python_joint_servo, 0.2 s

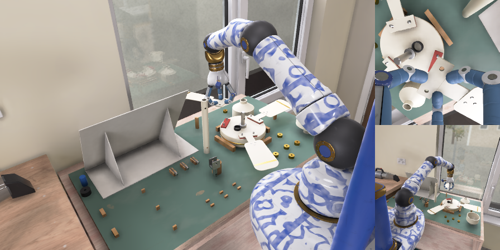R joints 6 53 -13 59 6 73 -37, 626 -146 186, -10 -5 -99, 93 35 -11, 31, tips 0 -25 132, 20 12 132, -20 12 132. Torso joints 567. Base. Camera -174 554 733, 72 -47 -52, -58 -81 -8
arm.servo_j([0.113, 0.933, -0.223, 1.027, 0.107, 1.276, -0.651])
arm.gripper.move(0.031)
arm.move_thumb(0.000, -0.025, 0.132)
arm.move_index(0.020, 0.012, 0.132)
arm.move_middle(-0.020, 0.012, 0.132)
torso.move(0.567)
base.move(0.000, 0.000, 0.000)

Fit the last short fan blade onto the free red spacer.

arm.servo_j([0.147, 1.002, -0.195, 1.009, 0.083, 1.220, -0.776])
arm.gripper.move(0.016)
arm.move_thumb(0.000, -0.017, 0.129)
arm.move_index(0.009, 0.006, 0.125)
arm.move_middle(-0.010, 0.005, 0.125)
